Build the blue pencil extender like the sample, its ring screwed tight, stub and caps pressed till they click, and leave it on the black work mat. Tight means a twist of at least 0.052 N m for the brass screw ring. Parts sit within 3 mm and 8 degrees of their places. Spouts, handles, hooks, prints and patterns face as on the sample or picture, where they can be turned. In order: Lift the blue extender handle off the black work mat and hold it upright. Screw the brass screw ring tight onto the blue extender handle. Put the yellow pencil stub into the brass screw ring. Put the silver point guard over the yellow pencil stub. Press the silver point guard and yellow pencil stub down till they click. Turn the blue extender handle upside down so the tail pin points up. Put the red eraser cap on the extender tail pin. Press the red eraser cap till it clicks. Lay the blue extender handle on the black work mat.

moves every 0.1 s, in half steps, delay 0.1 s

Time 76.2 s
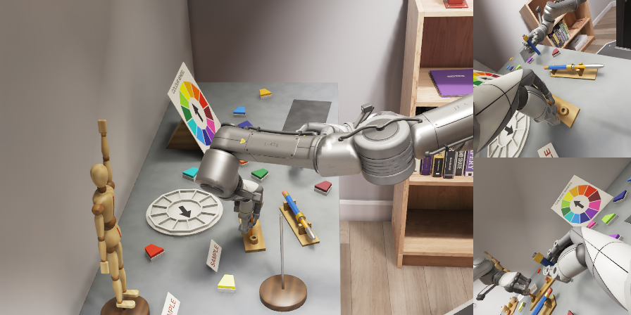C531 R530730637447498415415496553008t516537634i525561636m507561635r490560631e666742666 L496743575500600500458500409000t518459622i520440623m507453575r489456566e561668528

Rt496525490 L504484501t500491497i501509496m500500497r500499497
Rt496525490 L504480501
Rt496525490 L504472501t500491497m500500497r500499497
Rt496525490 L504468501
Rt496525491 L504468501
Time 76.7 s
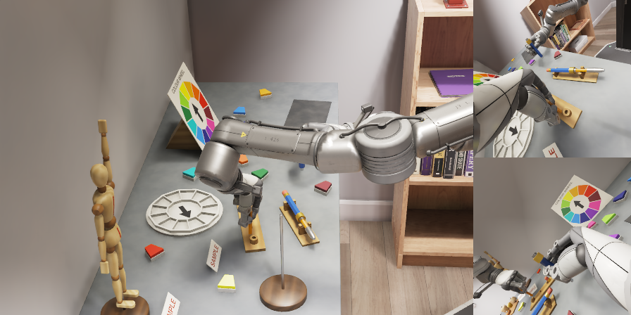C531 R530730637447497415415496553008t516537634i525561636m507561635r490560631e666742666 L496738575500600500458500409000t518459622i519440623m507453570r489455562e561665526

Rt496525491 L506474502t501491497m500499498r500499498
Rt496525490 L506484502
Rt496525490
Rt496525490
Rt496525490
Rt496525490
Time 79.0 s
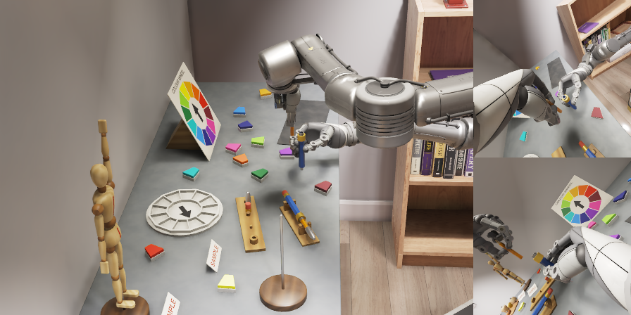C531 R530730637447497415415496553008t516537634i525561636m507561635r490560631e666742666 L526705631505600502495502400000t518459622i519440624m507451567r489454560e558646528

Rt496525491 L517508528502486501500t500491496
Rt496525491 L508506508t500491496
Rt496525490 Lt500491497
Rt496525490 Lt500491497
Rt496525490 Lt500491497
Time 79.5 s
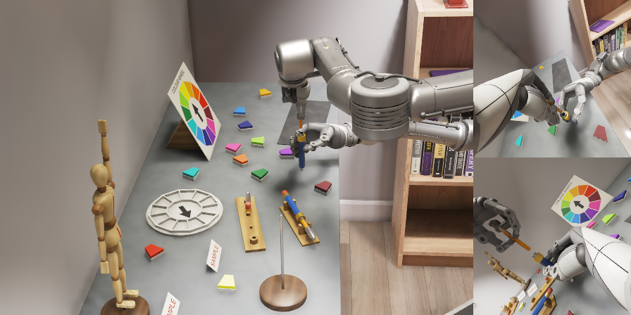C531 R530730637447497415415496553008t516537634i525561636m507561635r490560631e666742666 L529706637505600503503503400000t518459622i519440624m507451567r489454560e558646529

Rt496525490 Lt500491497
Rt496525490 Lt500491497
Rt496525491 Lt500491497
Rt496525491 Lt500491496
Rt496525490 L502500499t500491496
Rt496525490 Lt500491497
Rt496525490 Lt500491497
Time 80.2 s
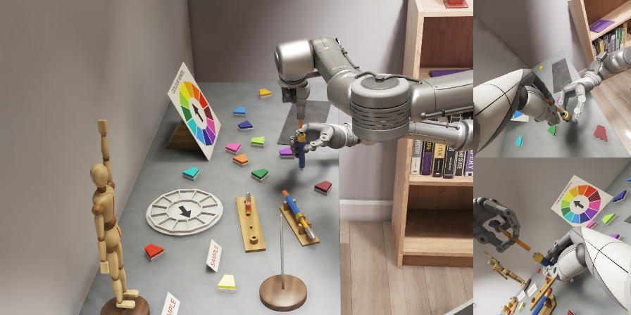C531 R530730637447497415415496553008t516537634i525561636m507561635r490560631e666742666 L529706636505600503503503400000t518459622i519440624m507451567r489454560e558646529

Rt496525490 L502498501t500491497
Rt496525490 Lt500491497
Rt496525491 Lt500491497
Rt496525491 L499502504491498493500t500491496
Rt496525490 L496506507479496484500t500491496
Rt497525490 L495508511470494479500t500491496
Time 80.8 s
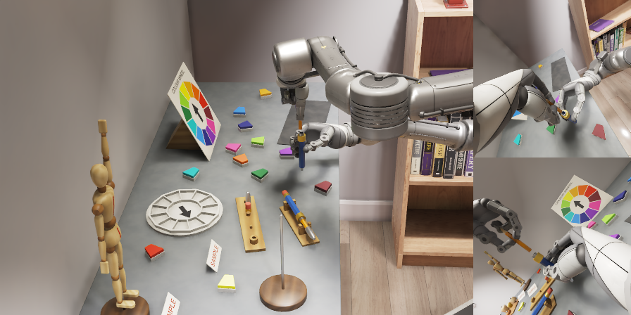C531 R530730637447498415415496553008t516537634i525561636m507561635r490560631e666742666 L529707636511599496504496400000t518459622i519440624m507451567r489454560e556645533

Rt497525490 L495508511468494481500t500491497
Rt497525490 L498506508479496486500t500491497
Rt497525491 L503506503t500491497
Rt497525491 L502502499498500499500t500491497
Rt497525490 L502500501t500491497
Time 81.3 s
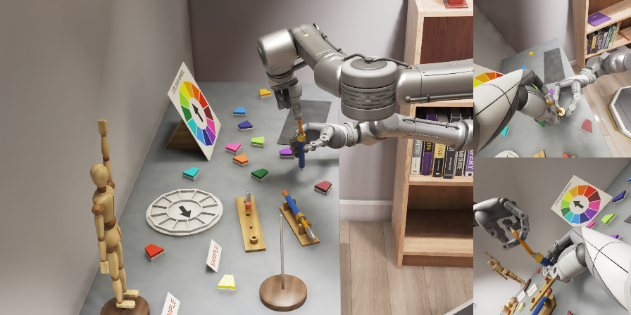C531 R530730637447497415415496553008t516537634i525561636m507561635r490560631e666742666 L528709637522596482506480402000t518459622i519440624m507451567r489454560e555644544

Rt497525490 L501498502499500502500t500491496
Rt497525490 L501500504t500491496
Rt497525490 L502498499509500507500t500491496
Rt497525491 L507498489523500515500t500491497
Rt497525491 L511498484532500521500t500491497e513516423
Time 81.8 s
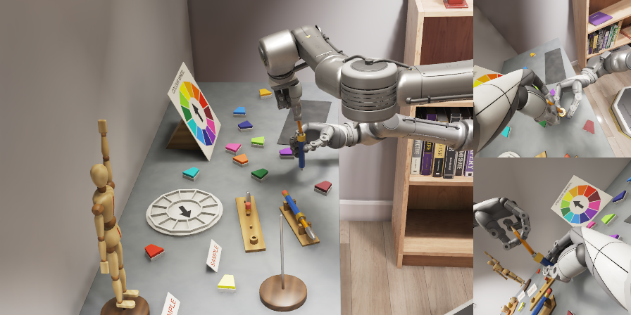C531 R530730637447497415415496553008t516537634i525561636m507561635r490560631e666742666 L528710638516598488507487401000t518459622i519440624m507451567r489454560e556645539

Rt497525491e495500503 L513500483533500522500t500491497e514520425
Rt497525490 L511502489523500515500t500491497
Rt497525490 L508508494509500505500t500491497
Rt497525490 L504502499t500491497
Rt497525490 L504502501t500491496
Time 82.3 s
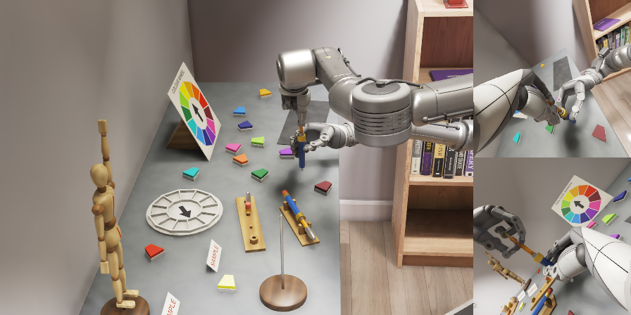C531 R530730637447497415415496553008t516537634i525561636m507561635r490560631e666742666 L529711636506600505507504400000t518459622i519440624m507451567r489454560e558648527

Rt497525490 Lt500491496
Rt497525491 Lt500491497
Rt497525491 Lt500491497
Rt497525490 Lt500491497
Rt497525490 Lt500491496
Rt497525490 L502504501t500491496
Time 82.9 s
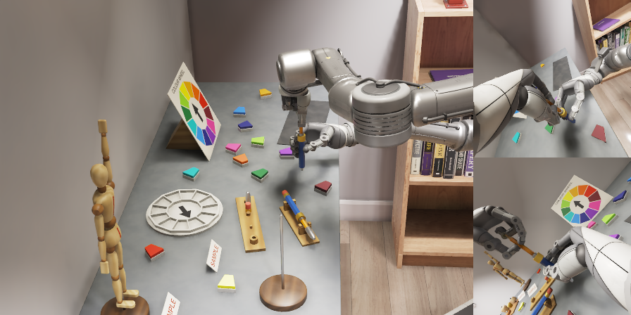C531 R530730637447497415415496553008t516537634i525561636m507561635r490560631e666742666 L529711636506600505507504400000t518459622i519440624m507451567r489454560e558648527

Rt497525490 L504510501t500491497
Rt497525491 L504514501t500491497
Rt497525491 L502514501t500491497
Rt497525490 L502510499t500491497
Rt497525490 Lt500491496
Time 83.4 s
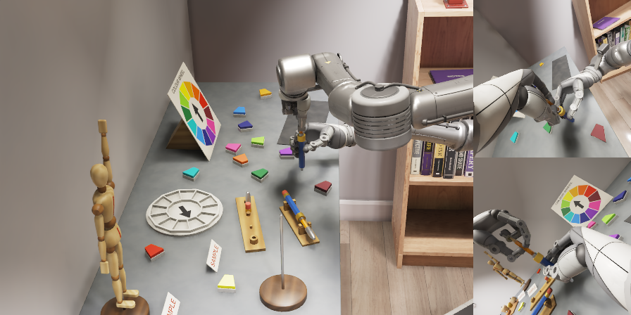C531 R530730637447498415415496553008t516537634i525561636m507561635r490560631e666742666 L529714636506600505507504400000t518459622i519440624m507451567r489454560e558650527

Rt497525490 Lt500491496
Rt497525490 Lt500491497
Rt497525491 Lt499491497
Rt497525491 Lt499491497
Rt497525490 Lt499492497i501508496r500499500
Rt497525490 Lt500496499i501504499
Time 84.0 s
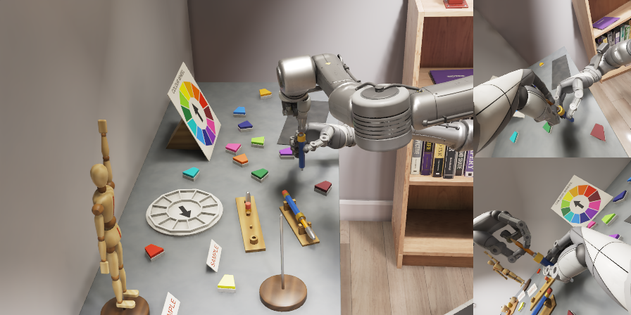C531 R530730637447498415415496553008t516537634i525561636m507561635r490560631e666742666 L530714635506600505507504400000t518459622i519440624m507451567r489453560e558650527

Rt497525490 Lt500501500i500500501r500501500
Rt497525490 Li500499500r500501500
Rt497525490 Lt500501500
Rt497525491 Li500499499
Rt497525491 Lt500502500i500498500
Rt497525491 Lt499506500i499494500m500501502r500500502
Rt497525490 Lt499508500i499492500m500501506r500501506
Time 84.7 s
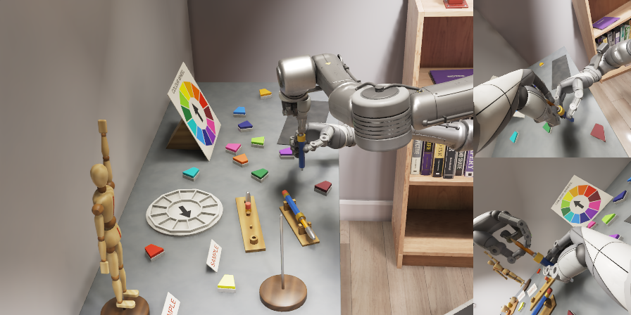C531 R530730637447497415415496553008t516537634i525561636m507561635r490560631e666742666 L530714635506600505507504400001t518462622i519437624m507451567r489454560e558650527

Rt497525490 Lt499505500i499495500m500501506r500503507
Rt497525490 Lm500500507r500502507
Rt497525490 Lm500500506r500501505
Rt497525490i497484494 Lm500501506r500500504
Rt497525491 L502476501m500500502
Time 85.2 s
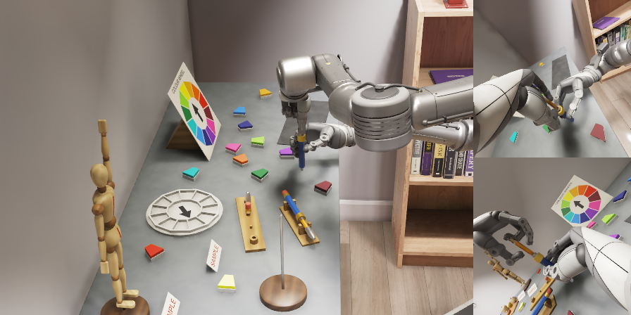C531 R530730637447497415415496553008t516537634i525561636m507561635r490560631e666742666 L530714635506600505507504400010t517468622i518431624m507453577r489457570e558650527

Rt497525491m500493497 L501448498m500500502
Rt497525490 L499430498
Rt497525490m500494497 L499428498t500501500i500499500
Rt497525490 L493452494500486500500t500502500e502468492
Rt497525490 L485488486499464498500
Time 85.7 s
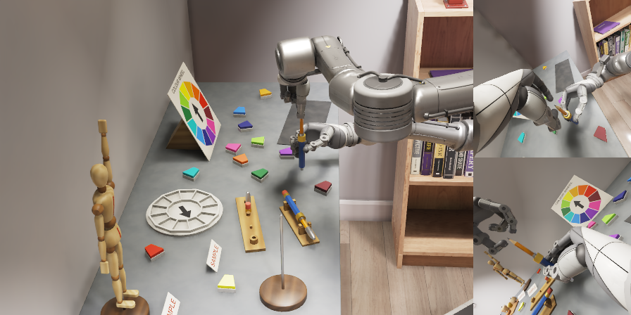C531 R530730637447497415415496553008t516537634i525561636m507561635r490560631e666742667 L529700635506600505508504400011t517468622i518430624m507453580r489457571e559642525

Rt497525490 L470522473497452497500
Rt497525490 L453540460499446498500
Rt497525490 L443548451498448499500
Rt497525490 L441552451498454499500
Rt497525490 L441552451498458499500
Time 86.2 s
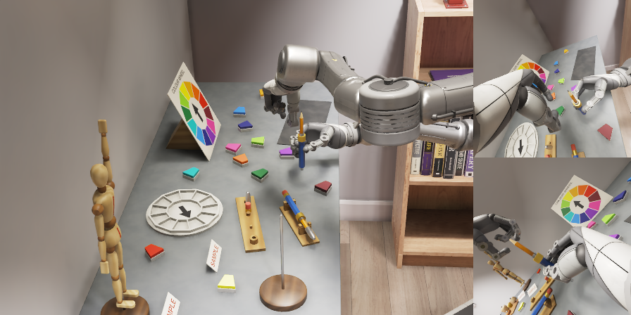C531 R530730637447498415415496553008t516537634i525561636m507561635r490560631e666742667 L517708625506600505550501414012t516469622i518430624m507453580r489457571e561647519

Rt497525490 L441552451496460499500
Rt497525490 L441554451496460499500
Rt497525490 L443554451498458499500
Rt498525490 L444558454496450499500e505544505
Rt498525490 L448560457496444499500e502548515
